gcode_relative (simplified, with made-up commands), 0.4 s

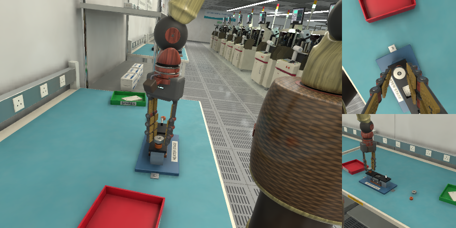R 451 247 952, 0 1 -100, 100 -1 0, 37. Camera 228 767 1257, 33 -86 -38, -91 -39 11

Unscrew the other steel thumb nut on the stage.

G91 G1 X0.6 Y0.4 Z-0.2 A-0.2 B0.1 C-40.3 S14.3
